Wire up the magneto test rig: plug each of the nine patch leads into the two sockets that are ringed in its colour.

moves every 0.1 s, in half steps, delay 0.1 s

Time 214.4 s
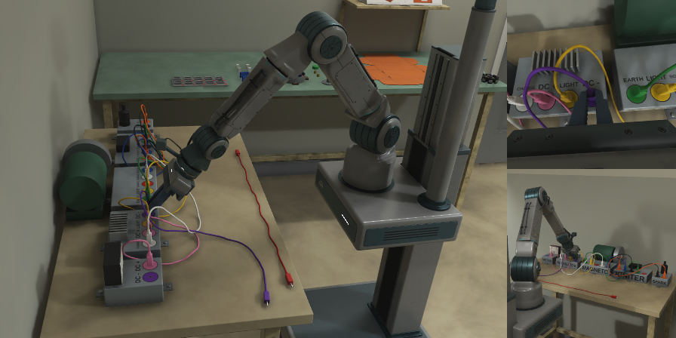C529 R444681517436576487481500598011e541574538

R501524502
R501530502
R501536502
R497502499500500500500
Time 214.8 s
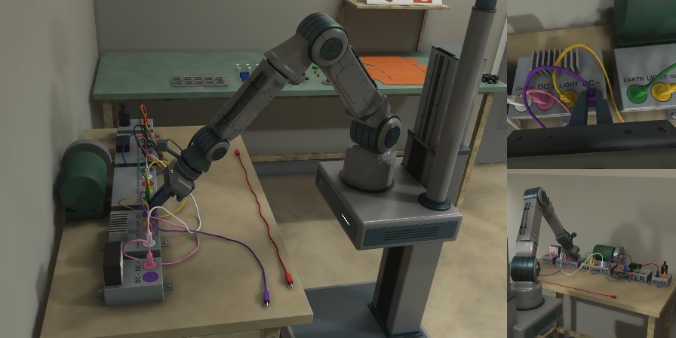C529 R444681517435575487481500598011e542575537

R498502501502500495500
hold
hold
hold
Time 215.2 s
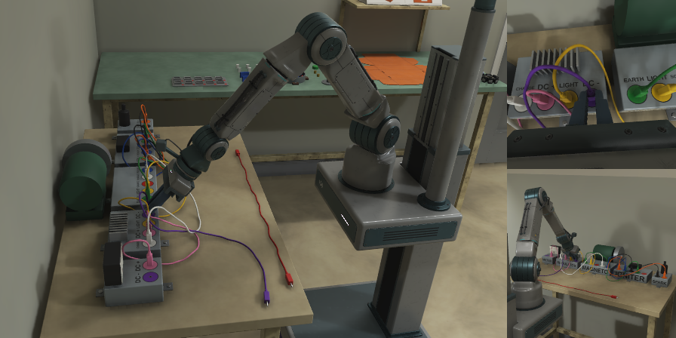C529 R443681517436576487480500598011e542574538

hold
R501498502501500497500
R501496502
R501494502
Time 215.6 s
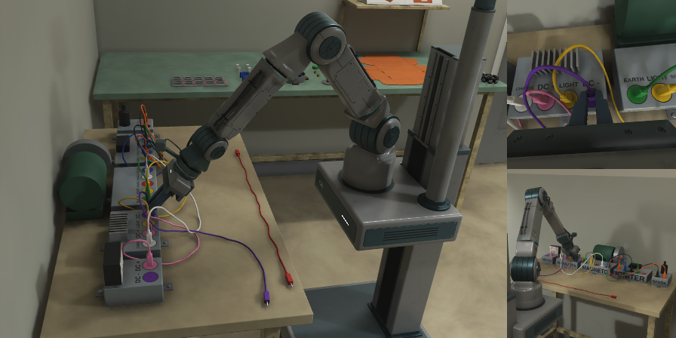C529 R443681517437577487480500598011e541574539

hold
hold
R500500500
hold
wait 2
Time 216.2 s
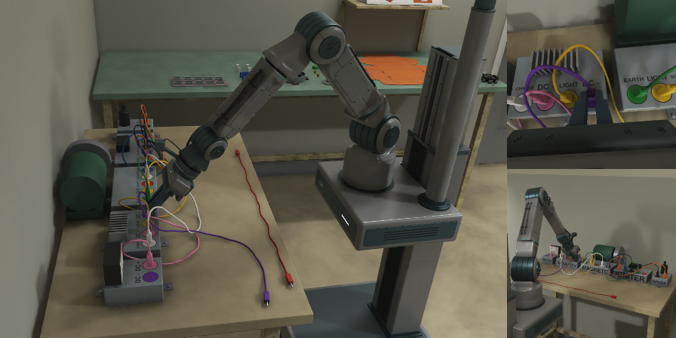C529 R443681517437577487481500598011e541574539

R501500502500500500510
R501500502500500500508
hold
hold
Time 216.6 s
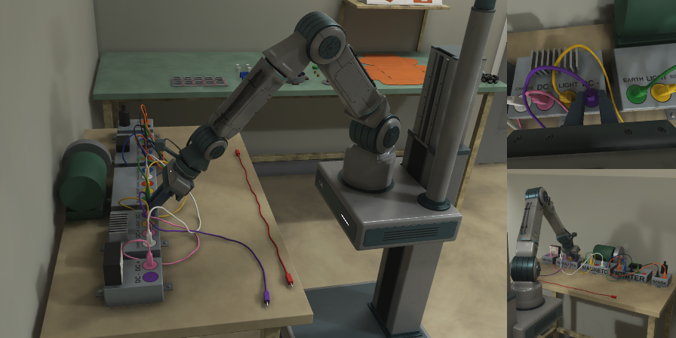C529 R443681517437577487481500598019e541574539

R504496500499502498500
R511486502495508493500
R521472505491514486500
R532454507484518480500
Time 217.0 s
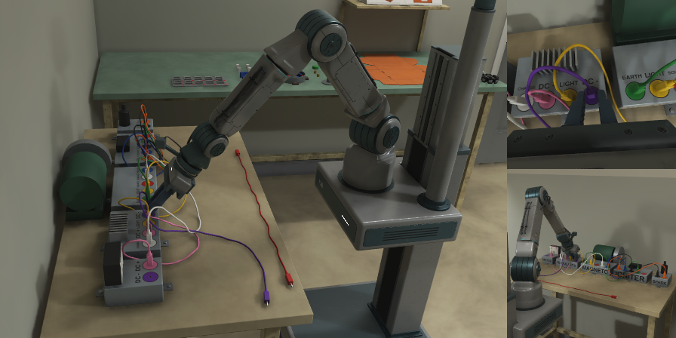C529 R446678517440579488486504599019e543572542

R541442508480522475500
R546434509480524473500
R548432504480524473500
R553438493480524475500
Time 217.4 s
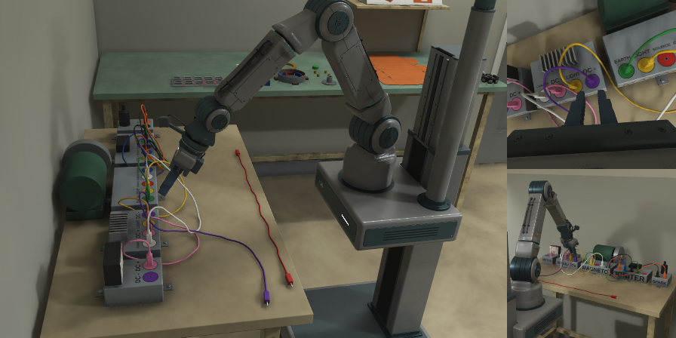C529 R455665519453587485504519598019e549563555

R557450481480524475500
R562470466480524473500
R564484455480524473500
R566496448480524475500
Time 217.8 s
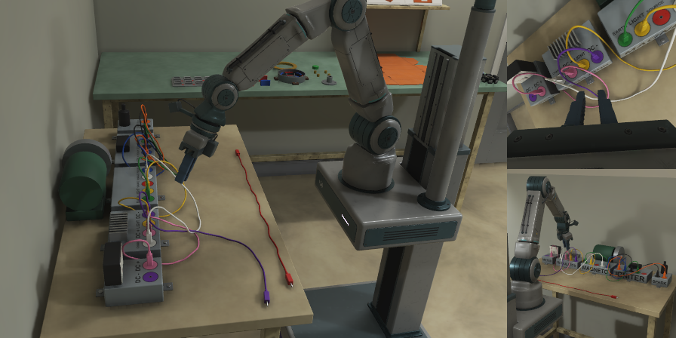C529 R467658513466592480525530592019e556559558

R565500446480524475500
R565502446480524475500
R565502446480524473500
R565504446480524473500
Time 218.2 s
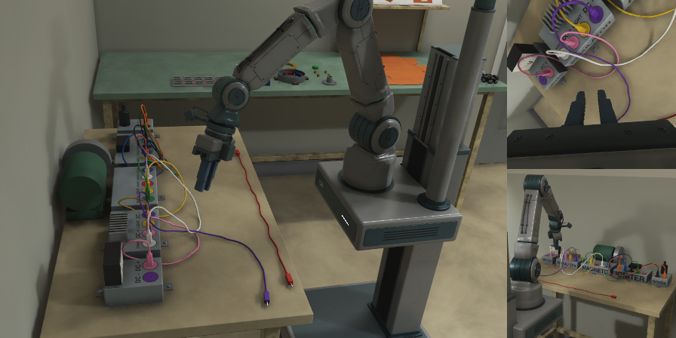C529 R481658502478593471547536581019e559558557

R564504447480524475500
R563502445480524475500
R565502444480524475500
R565504446480524473500
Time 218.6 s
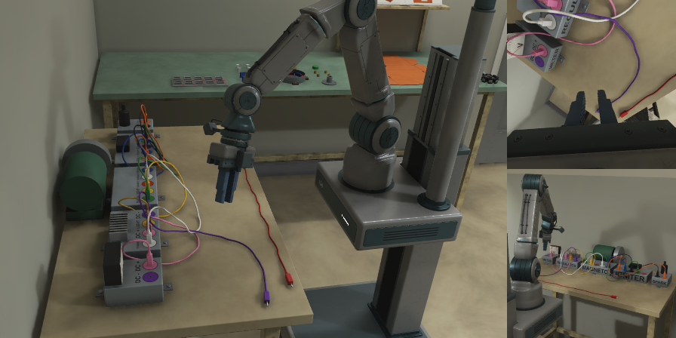C529 R494659490489592461566536566019e561557557

R564504447480524475500
R564504447480524475500
R564510447478524476500
R560522448478524476500
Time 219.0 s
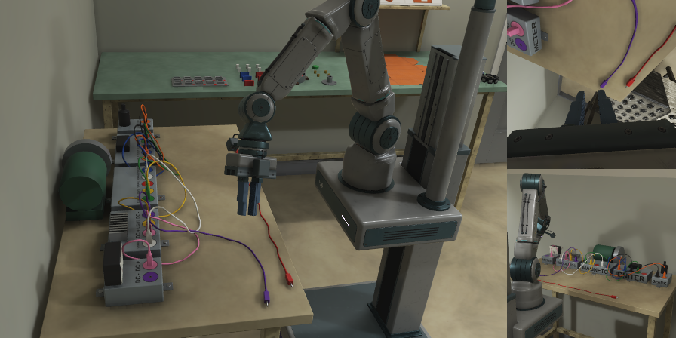C529 R508660479497586450582531548019e562557556

R552536451480524473500
R539554456480524473500
R525566465480524475500
R513574476478524476500
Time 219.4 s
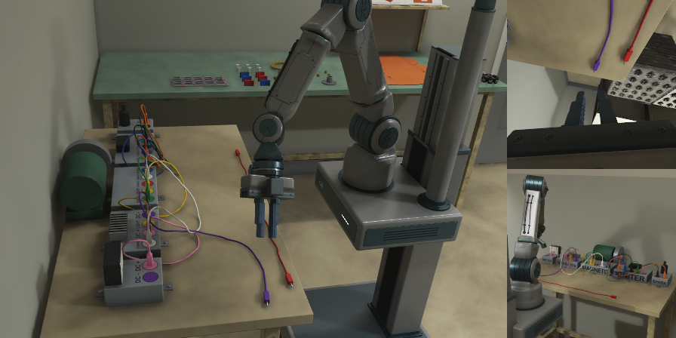C529 R516670470502579438594520529019e553561555

R505572483478524476500
R498562490480526473500
R499548492480524475500
R500532494482518481500
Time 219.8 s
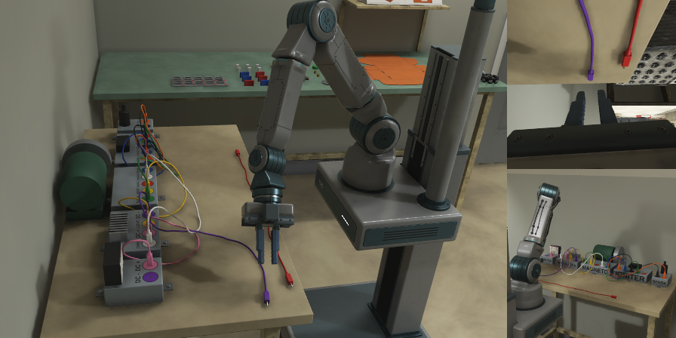C529 R517683467504568427599505510019e535571557

R499518496489514487500
hold
hold
R500500500
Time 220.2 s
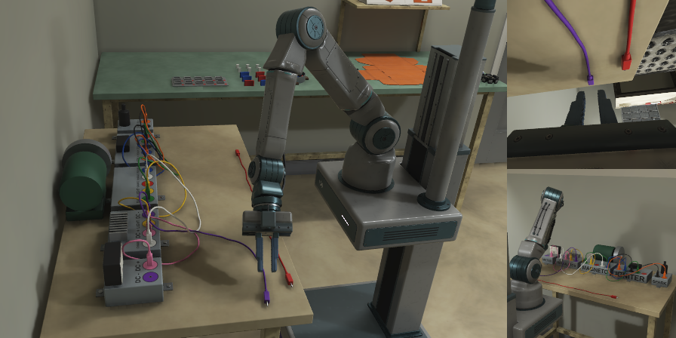C529 R517686467503565424600500504019e532574557

hold
R500506494
R499522475
R499534462498498501500
R501536461
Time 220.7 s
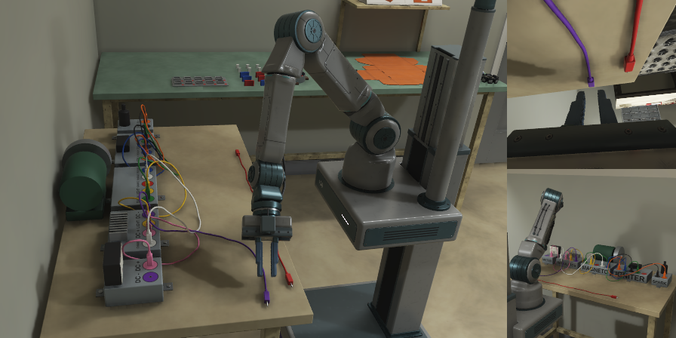C529 R517690462503564423600500504019e530578553

R500530472
R502522482
R500516489
R500508496
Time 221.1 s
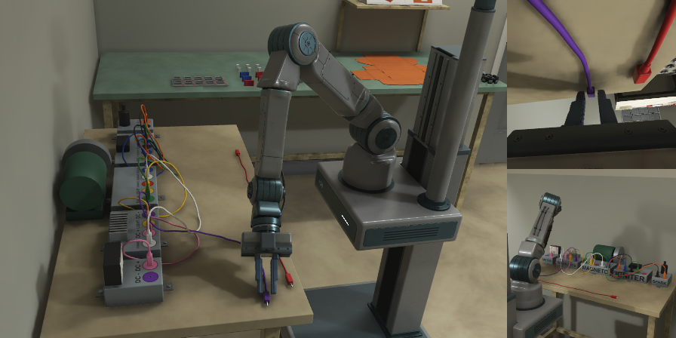C529 R517695458503564423600500504019e527582548

R499506498
hold
R500504500
R500504500500500500481
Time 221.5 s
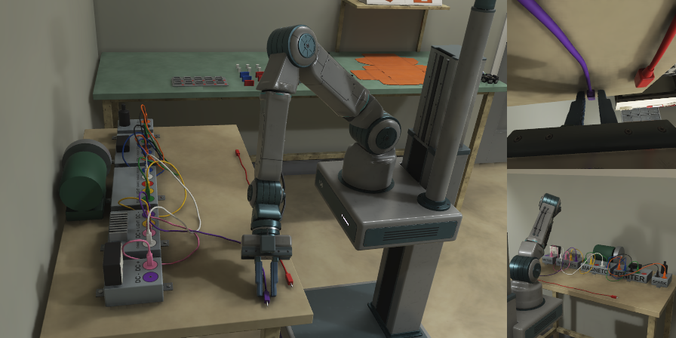C529 R517695458503564423600500505019e527583547

hold
hold
hold
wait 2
R497496503507496506500
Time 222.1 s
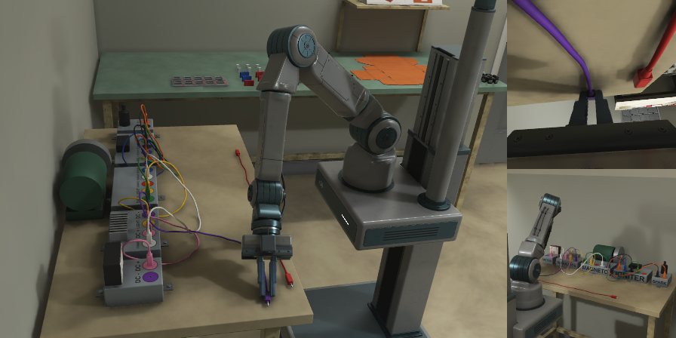C529 R517695458504564423600500505011e527583547

R497484510510490511500
R502462516515482518500
R503446525519478523500
R501436527520476525500e561440522
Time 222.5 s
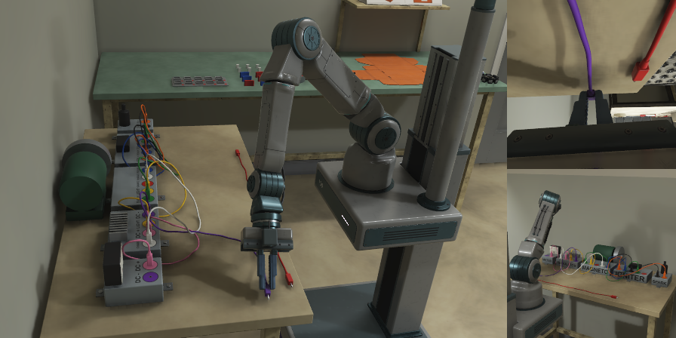C529 R517689461504571430598511516011e532576552

R500434528520476525500e590434497
R501434527520476525500e606436482
R501434527520476527500
R499432526522474524500
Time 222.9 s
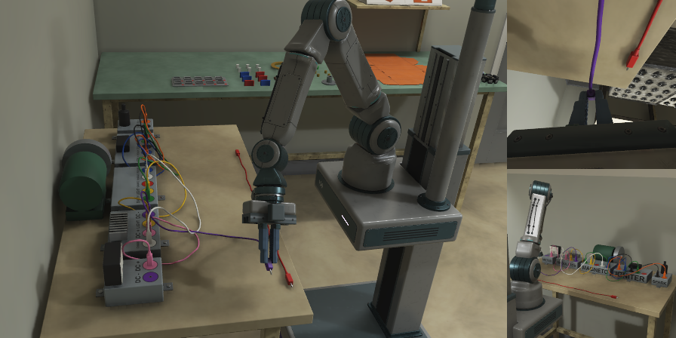C529 R517675467501581441590525535011e551563551

R496430523522474524500
R486434520522476524500
R474438516520476527500
R456452508520476527500
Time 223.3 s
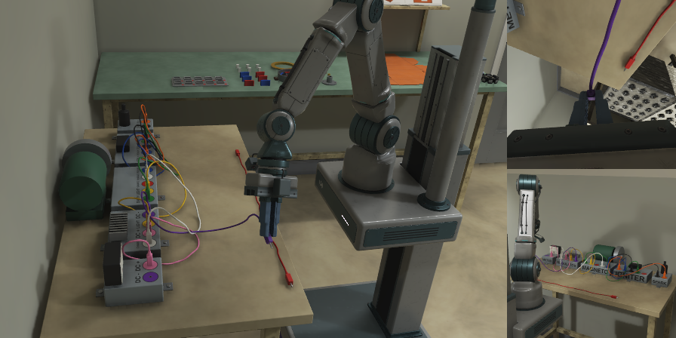C529 R514661471495588453577533554011e565558551

R442464498520476525500
R435482490522476524500
R431492487520476525500
R430498483520476525500
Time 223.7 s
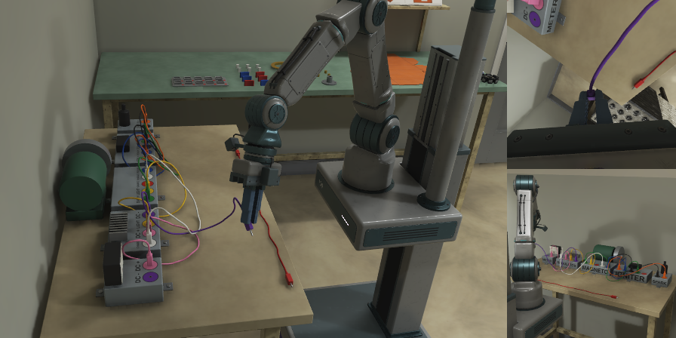C529 R502656469486592464560536571011e564560546

R428498484520476525500
R429500481520476527500
R430500483520476527500
R430500483519476527500
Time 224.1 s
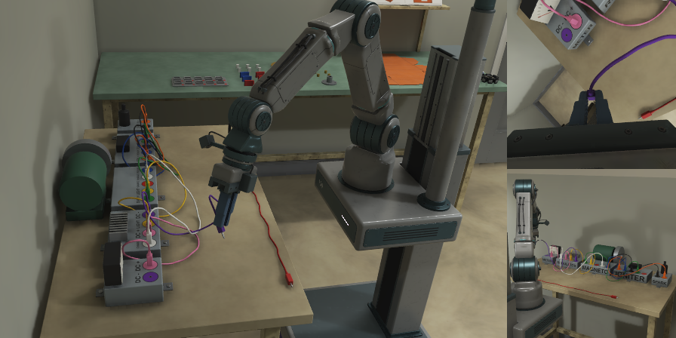C529 R487656465475593475540534585011e559565537

R428500484518476525500
R430500483520476525500
R430502483520476525500
R431508485520474525500
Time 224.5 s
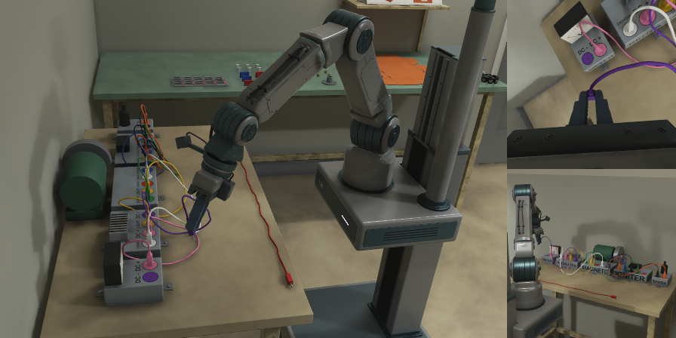C529 R472656462462591482519526595011e554572530

R433516486520474527500
R439530486520476527500
R450544486518476525500
R460554491518476525500
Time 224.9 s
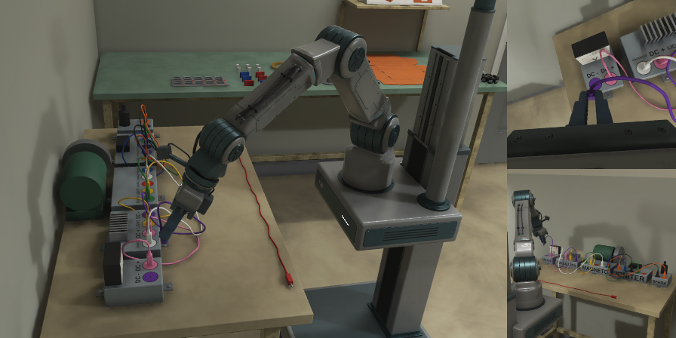C529 R460662459449585487497514599011e550579522

R473560495518476525500
R485554495516480522500
R491546499513486517500
R494532502507492508500
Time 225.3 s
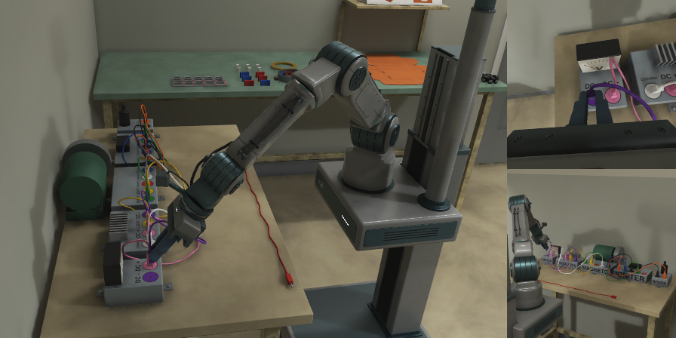C529 R456673458438578488482501598011e552586514

R496520501
R498508501500500500500
hold
hold
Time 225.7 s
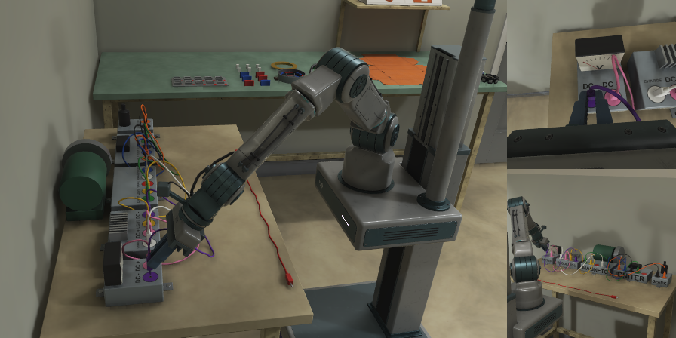C529 R455676458438577488481500598011e551587513

hold
hold
R499502498
R499504498
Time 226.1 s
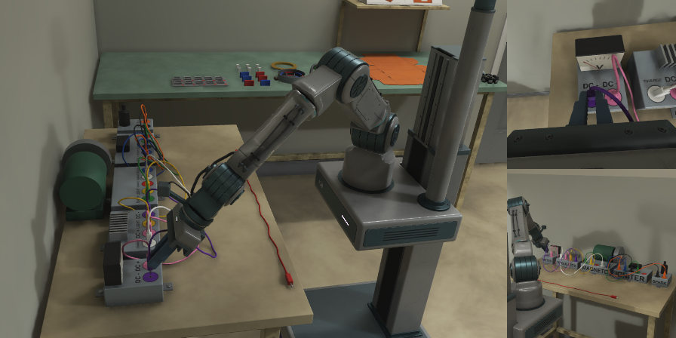C529 R455676458438577488481500598011e551587513

R499508498
R500510500
R500512500
R500512500
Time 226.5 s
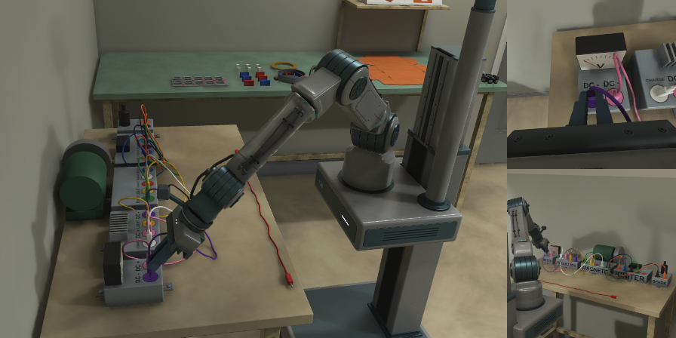C529 R455678458438577488481500598011e551588512

R500512500
R500516500
R500518500
R500520500
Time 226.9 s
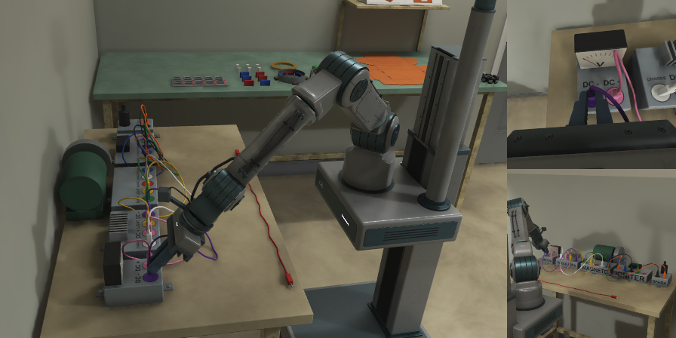C529 R455680458437577488481500598011e551589511

R500518500
R500524500
R499528498
R499532498
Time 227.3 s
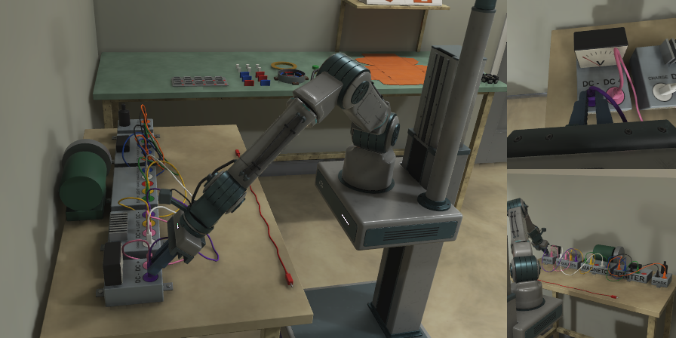C529 R455680458436576488481500598011e552590510

R499534498
R500532500
R500536500
R497504497500500500500
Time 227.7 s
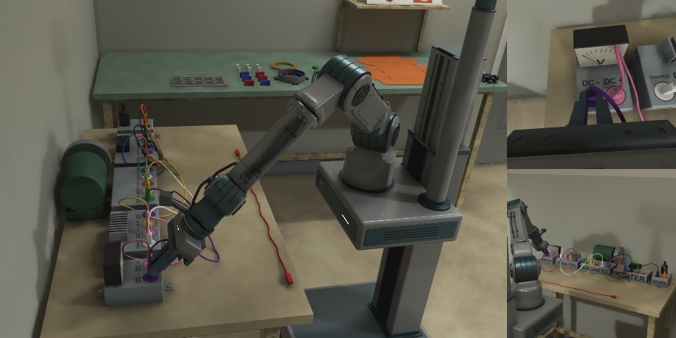C529 R455681458436576487481500598011e552591509

R499504498501500497500
hold
hold
hold
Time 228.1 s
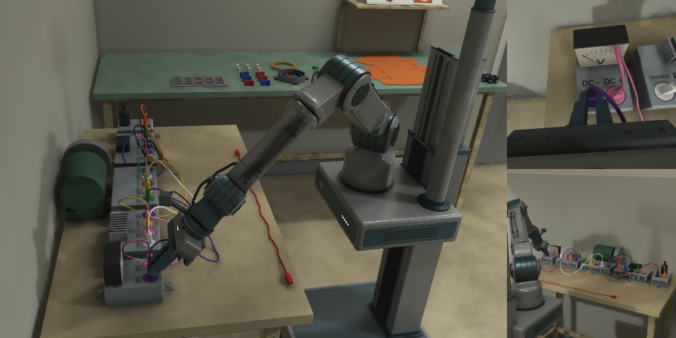C529 R455681458436576488481500598011e552590510

hold
R500504500501500497500
R500500500500500496500
R500496500
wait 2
